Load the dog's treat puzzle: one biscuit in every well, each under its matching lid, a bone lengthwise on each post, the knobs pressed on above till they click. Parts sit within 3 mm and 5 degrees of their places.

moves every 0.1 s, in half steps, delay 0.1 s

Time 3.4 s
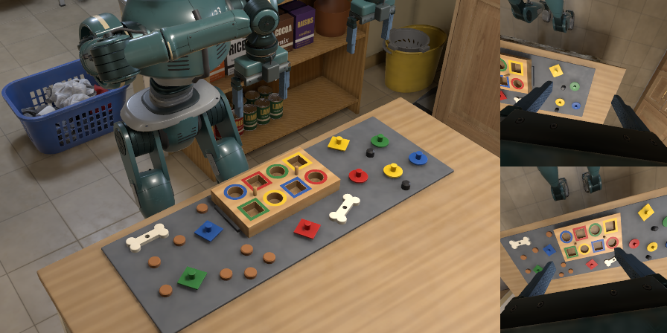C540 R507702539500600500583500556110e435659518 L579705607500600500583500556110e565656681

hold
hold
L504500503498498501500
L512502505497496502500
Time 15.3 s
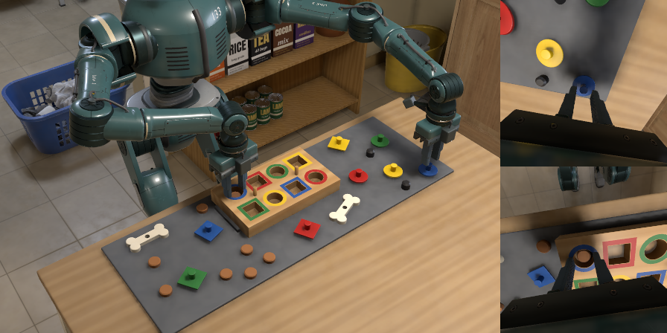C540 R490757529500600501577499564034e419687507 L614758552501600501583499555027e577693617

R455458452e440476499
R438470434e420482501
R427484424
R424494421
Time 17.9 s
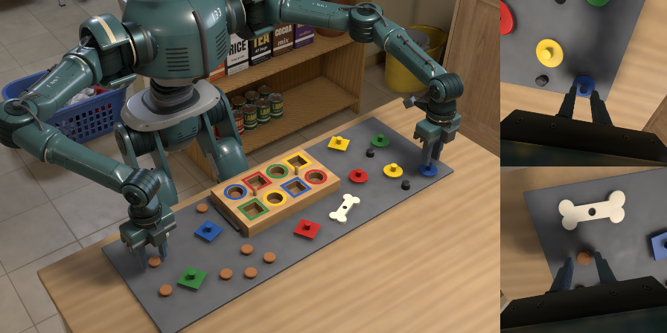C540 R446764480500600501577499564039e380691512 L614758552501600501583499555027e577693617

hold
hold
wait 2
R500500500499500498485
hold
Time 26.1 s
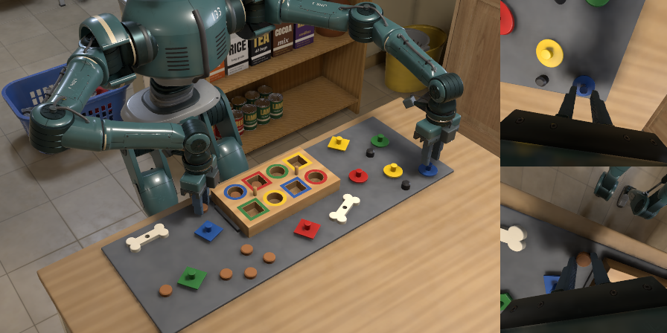C540 R470765523500600500534499594027e399691507 L614758552501600501583499555027e577693617

R500462500500500500496
R503438501
R508420502500502500500
R526422513500506500500e526458501
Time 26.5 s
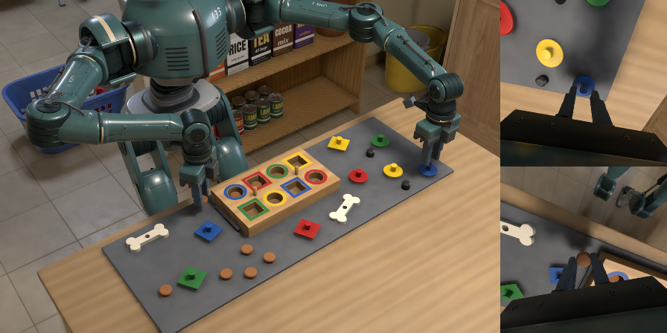C540 R471756523500600500535499594026e398688507 L614758552501600501583499555027e577693617

R552434528501510502500
R574454539501514502500
R590474546500520500500 L500502500
R596486549500522500500
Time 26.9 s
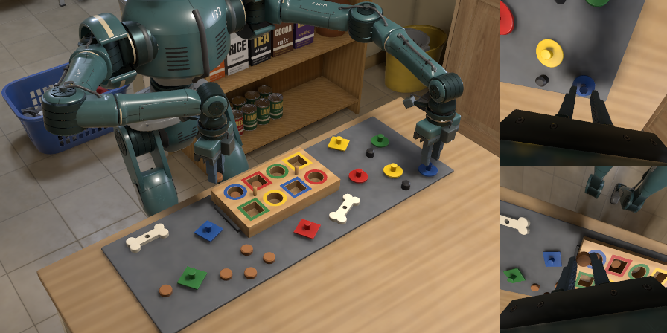C540 R482744529500600500542500591026e408681507 L614758552501600501583499555027e577693617

R597496551500524500500
R597502551501524497500e604496522
R597510551501522497500e602496530
R588518547499518498500
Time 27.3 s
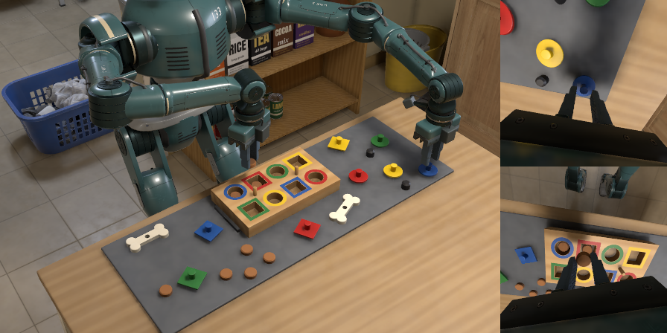C540 R502743540500600501557500582026e430679510 L614758552501600501583499555027e577693617

R577530539500514500500
R554538527499508498500
R527540512499504498500
R506532503
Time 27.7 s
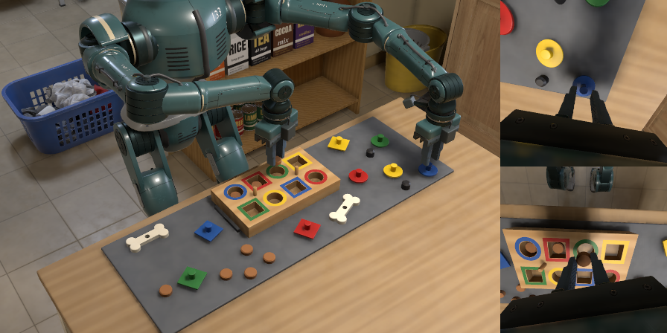C540 R516750547500600500564500577026e447682516 L614758552501600501583499555027e577693617

R500524500
R500514500
hold
hold
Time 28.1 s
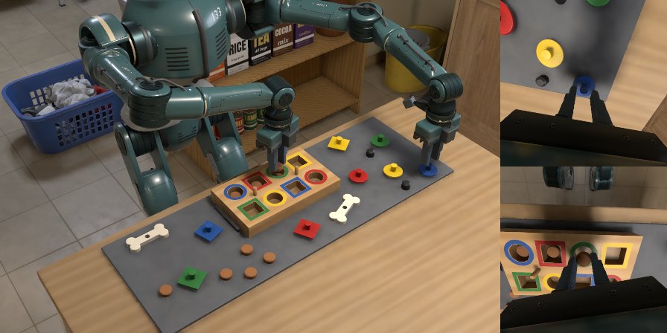C540 R517754547500600500564500577026e449685516 L614758552501600501583499555027e577693617

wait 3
R500508500
R500516500
R498520501
R500516500
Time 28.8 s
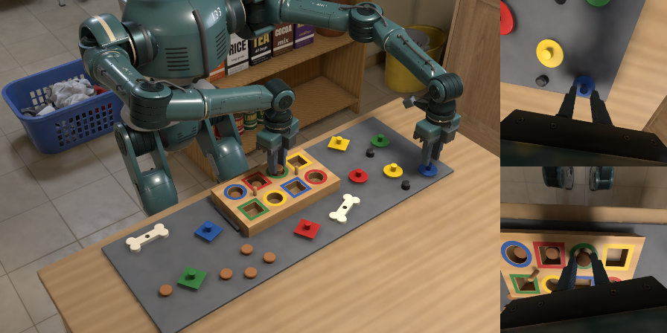C540 R517756547500600500564500577026e449686517 L614758552501600501583499555027e577693617

R500510500
hold
hold
hold
R500500500500500500510
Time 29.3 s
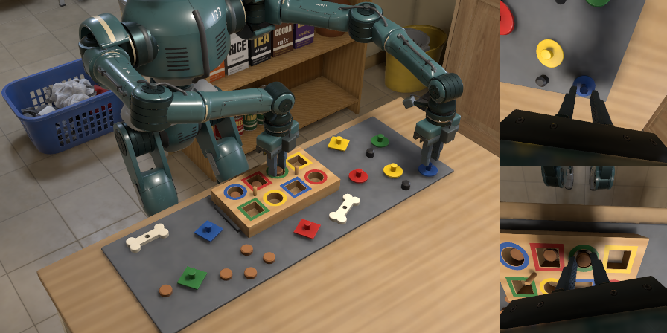C540 R517758547500600500564500577026e449687516 L614758552501600501583499555027e577693617

R500500500500500500508
hold
hold
R496486497500502500500
R492464491500504500500
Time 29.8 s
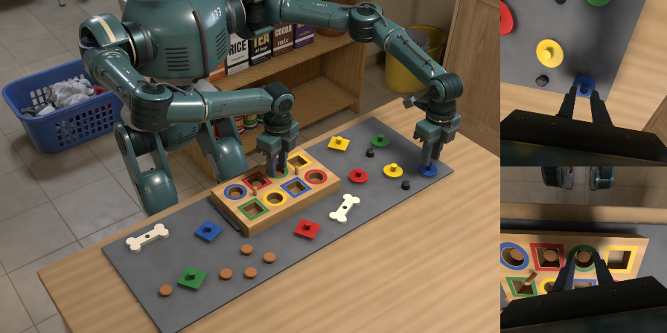C540 R517758547500600500564500577034e449687516 L614758552501600501583499555027e577693617

R479450471500506500505
R459452443500510500500
R443466422500516500500
R436482410500520500500
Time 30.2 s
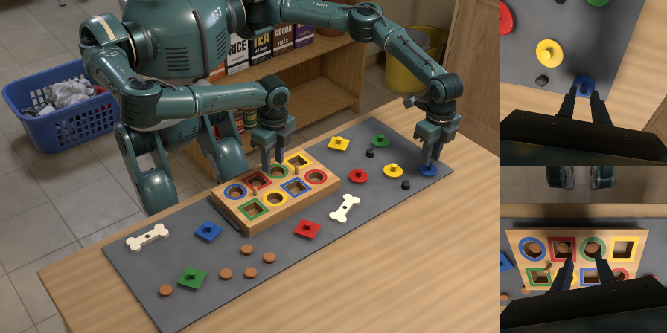C540 R512749541500600500568500574039e442682514 L614758552501600501583499555027e577693617

R432496407501524502500
R431500406501530502500e416494481
R431500406500534500500
R431498406500534500500
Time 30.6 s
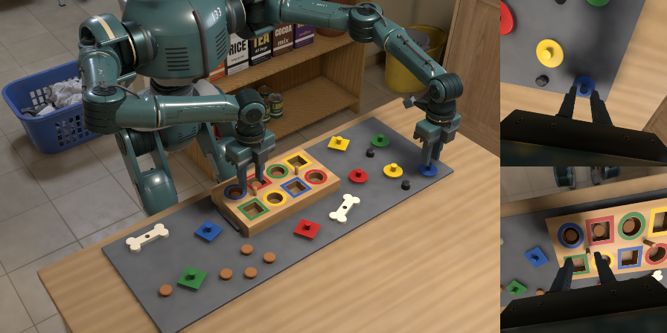C540 R500747525500600501577500563039e425681508 L614758552501600501583499555027e577693617

R432502407500534500500
R432502407500536500500
R431500406500536500500
R431500406498534501500
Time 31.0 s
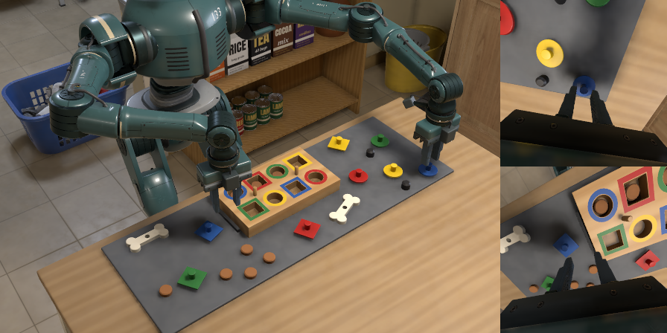C540 R485747502501600501592499539039e409682507 L614758552501600501583499555027e577693617

R432502407498532501500
R432504407501532502500e463502504
R431508406500528500500e468504504
R431512406498522501500e479506503
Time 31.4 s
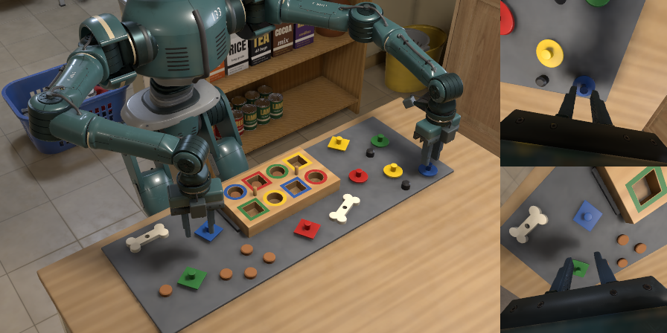C540 R470748483501600501599499516039e399684507 L614758552501600501583499555027e577693617

R435522413498518501500
R443532422500514500500
R459540443500508500500
R478542469498504501500
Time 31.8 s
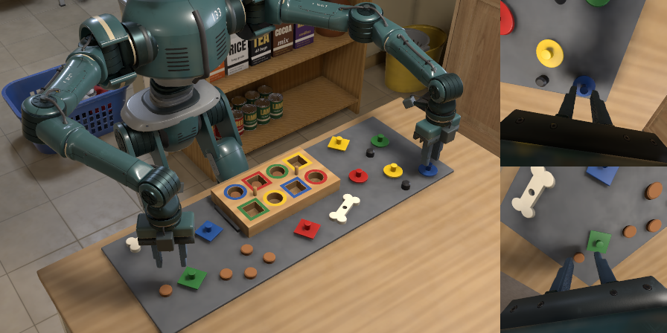C540 R457752464501600501600499502039e396687508 L614758552501600501583499555027e577694617

R494536490
R499526498
R500516500
hold
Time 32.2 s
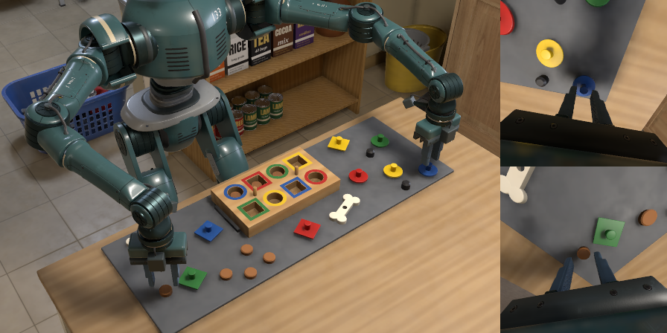C540 R454759460500600500600500500039e396690507 L614758552501600501583499555027e577693617

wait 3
R500500500
hold
hold
R500512500
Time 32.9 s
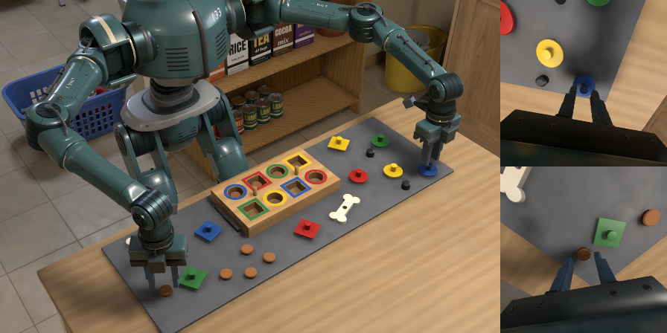C540 R454760460500600500600500500039e397690507 L614758552501600501583499555027e577693617

R500524500
R500528500
R500522500
hold
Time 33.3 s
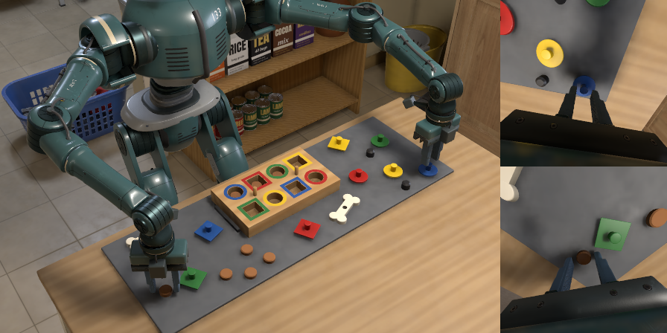C540 R454764460500600500600500500039e397692507 L614758552501600501583499555027e577693617

R500504500
hold
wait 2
R500500500500500500485
hold
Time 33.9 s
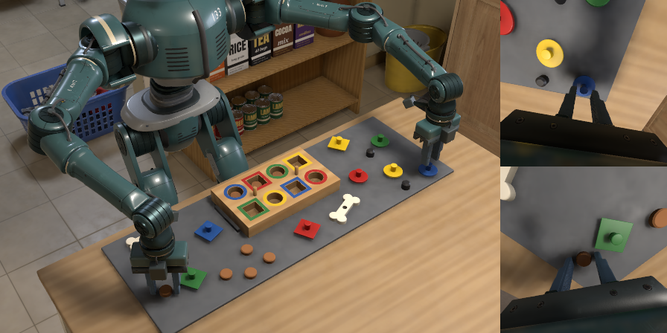C540 R454765460500600500600500500039e397693507 L614758552501600501583499555027e577693617

hold
hold
R501486502500500500496
R504462503
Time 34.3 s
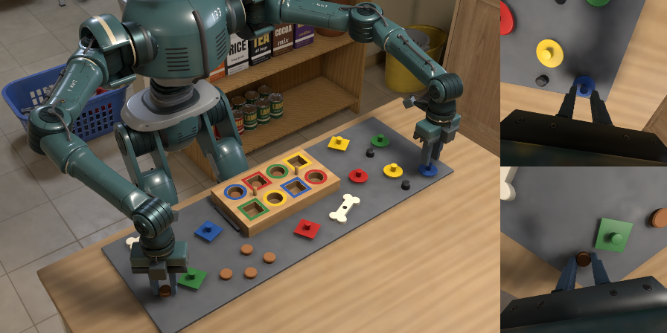C540 R454765460500600500600500500027e397693507 L614758552501600501583499555027e577693617

R512438514
R526422529
R543422547
R558436562e514462501
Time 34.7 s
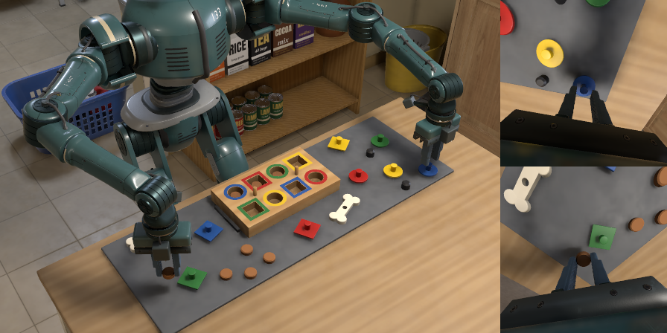C540 R457754463501600500600499500026e396688507 L614758552501600501583499555027e577693617

R566456573
R571472577
R573484581502500499500
R574492582
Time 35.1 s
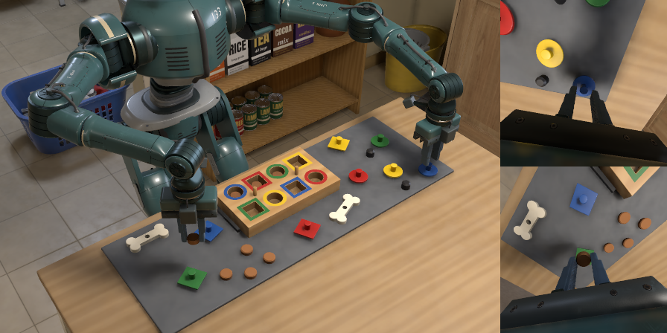C540 R471743480500600500600500500026e400682507 L614758552501600501583499555027e577693617

R574498582
R574502582
R573506581e563492501
R573512581e566492504
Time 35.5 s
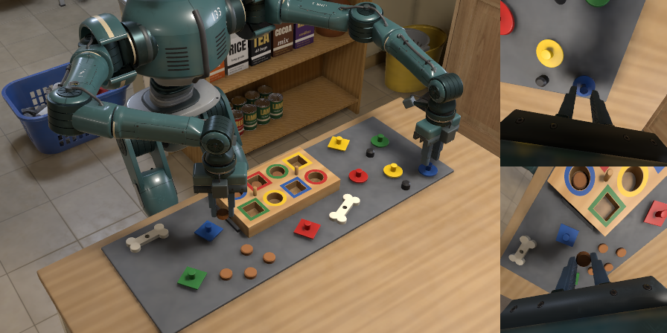C540 R487743497500600500600500500026e410681507 L614758552501600501583499555027e577693617

R569518574
R560528565
R543534547
R521536525
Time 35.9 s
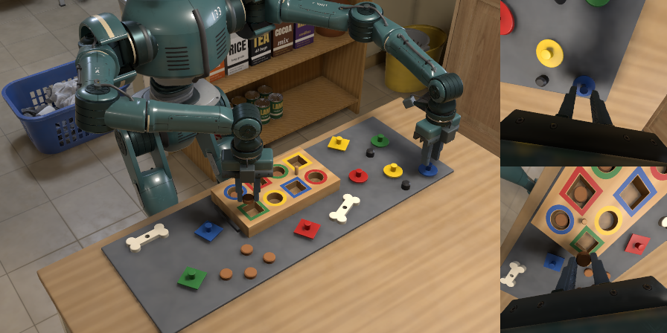C540 R500748512500600500600500500026e424681508 L614758552501600501583499555027e577693617

R507532508
R501524502500500500500
R500516500
hold
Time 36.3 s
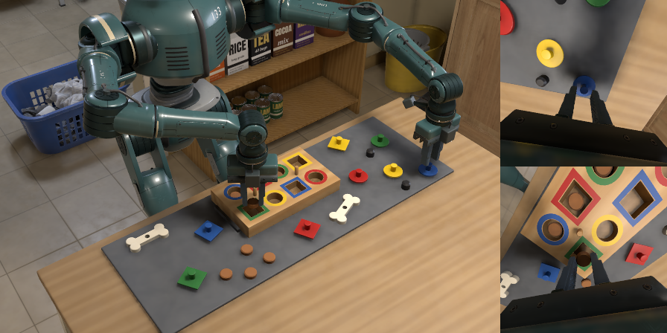C540 R501754514500600500600500500026e427684508 L614758552501600501583499555027e577693617

hold
hold
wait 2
R500506500
R500514500
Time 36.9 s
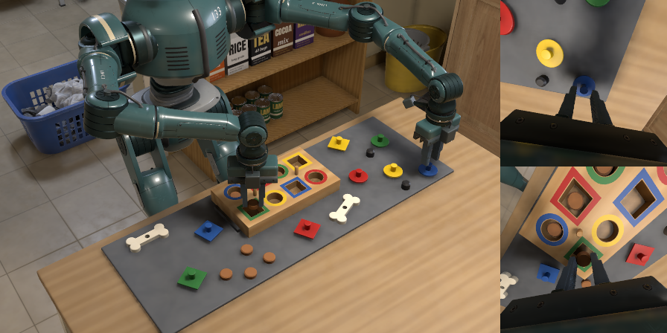C540 R501754514500600500600500500026e427684508 L614758552501600501583499555027e577693617

R500518500
R500516500
R500510500
hold
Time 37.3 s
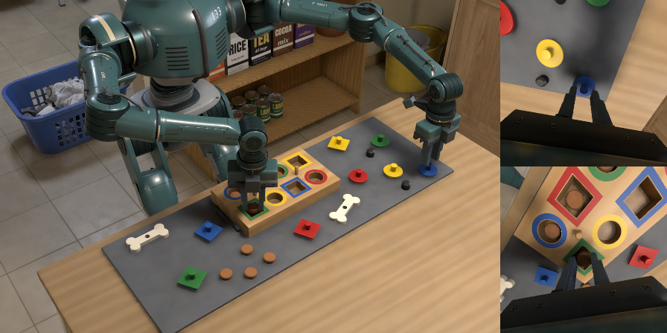C540 R501757514500600500600500500026e427686508 L614758552501600501583499555027e577693617

hold
R499500498500500500510
R499500498500500500508
hold
hold
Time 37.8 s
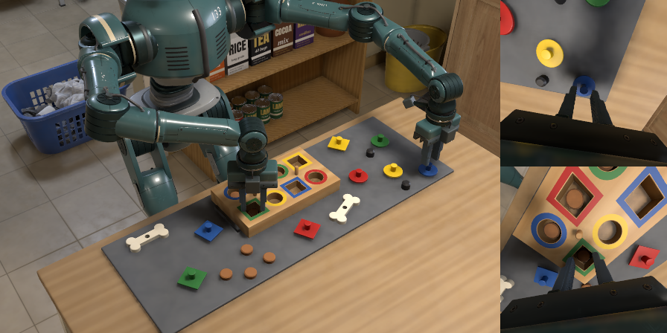C540 R501758514500600500600500500034e427686508 L614758552501600501583499555027e577693617

R500496500
R498478492
R493458479500500500505
R481454449
R471464420
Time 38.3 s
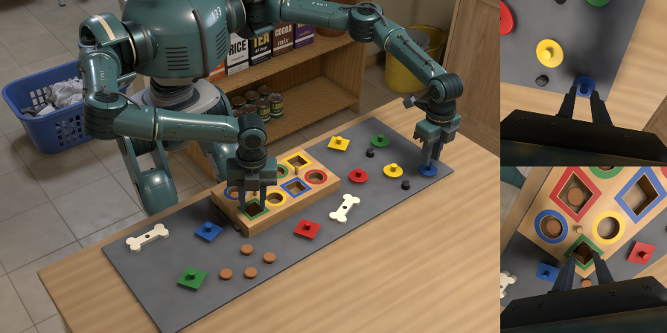C540 R501753512500600500600500500036e426684508 L614758552501600501583499555027e577693617

R462480400
R461492394
R461502394
R462510395
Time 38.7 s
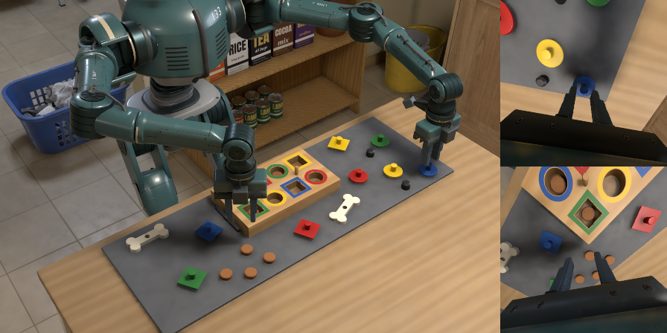C540 R494748493500600501600500500039e420684507 L614758552501600501583499555027e577693617

R466526407
R471540424
R483544454
R494542481
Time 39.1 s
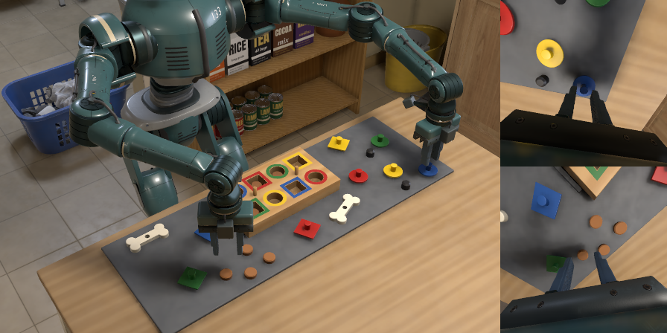C540 R487753473500600501600500500039e420688507 L614758552501600501583499555027e577693617

R500532496e507506501
R500520500e503500501
R500508500
hold
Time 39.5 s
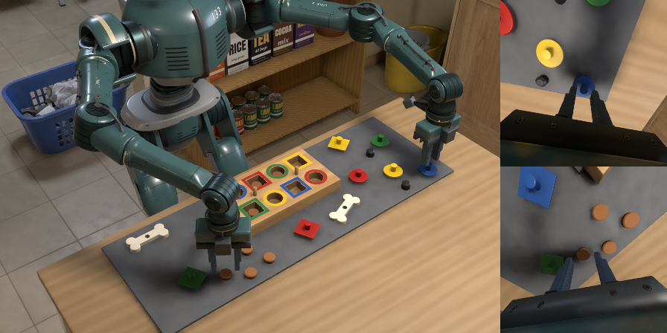C540 R486760471500600501600500500039e421691507 L614758552501600501583499555027e577693617

hold
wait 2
R500512500
R500524500
R500528500
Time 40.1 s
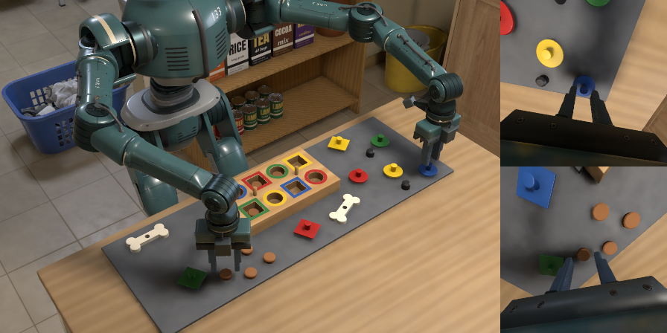C540 R486761471500600500600500500039e421691507 L614758552501600501583499555027e577693617

R500520500
R500512500
hold
hold
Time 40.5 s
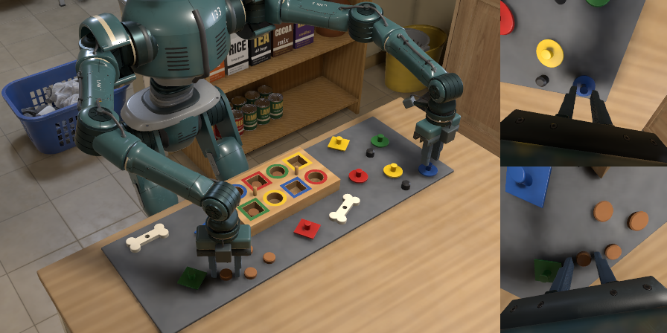C540 R486765471500600501600500500039e422693507 L614758552501600501583499555027e577693617

hold
hold
R500498500500500500485
hold
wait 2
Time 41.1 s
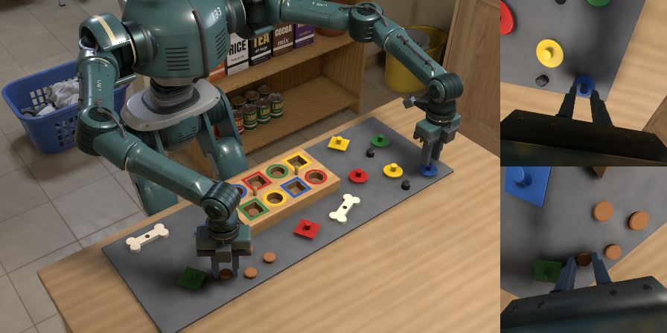C540 R486765471500600500600500500030e422693507 L614758552501600501583499555027e577693617

R500500500500500500496
hold
R501488502
R502466503
R508442514
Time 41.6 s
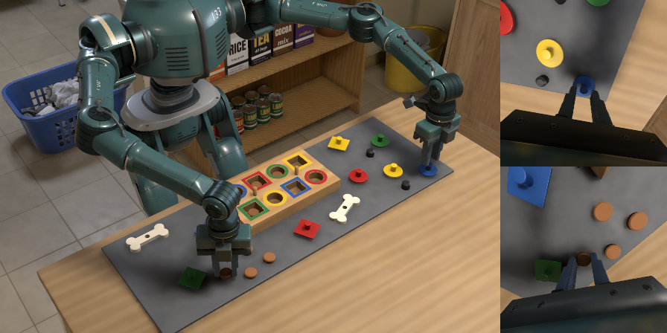C540 R486764471500600500600500500026e422693507 L614758552501600501583499555027e577693617

R519430533
R531434556
R542448575
R549466587
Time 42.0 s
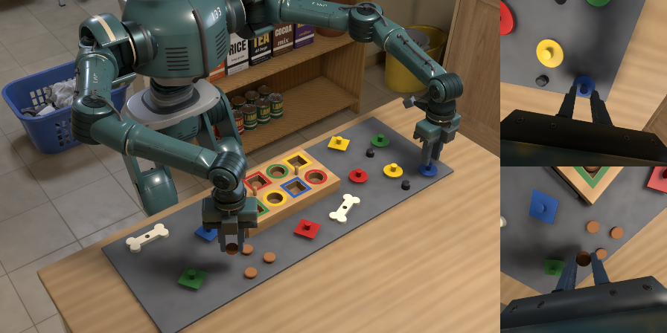C540 R491750479500600500600500500026e421686507 L614758552501600501583499555027e577693617

R552478592
R553486594
R552492592
R552500592e544488512
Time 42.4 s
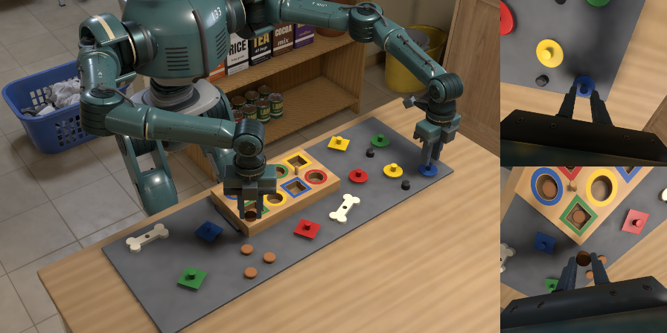C540 R501746499500600500600500500026e426683508 L614758552501600501583499555027e577693617

R553504594
R549510587
R543516577
R530524554
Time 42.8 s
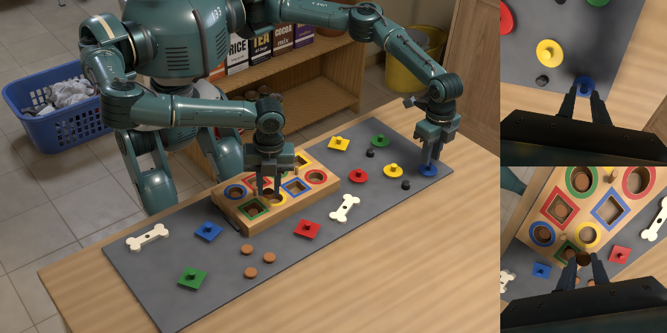C540 R511747517500600500600500500026e435681511 L614758552501600501583499555027e577693617

R517530530
R506530510
R501524502
R499514498
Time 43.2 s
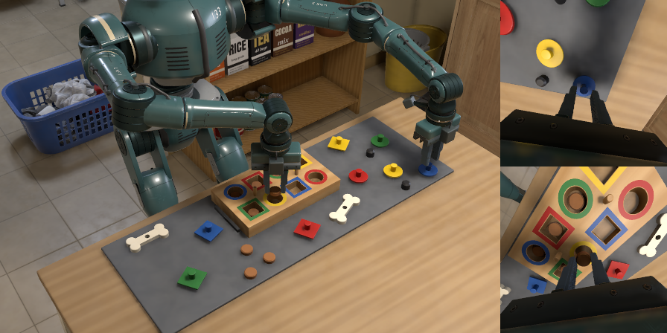C540 R515752523500600500600500500026e441684513 L614758552501600501583499555027e577693617

hold
hold
R500500500
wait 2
R500508500
R500514500
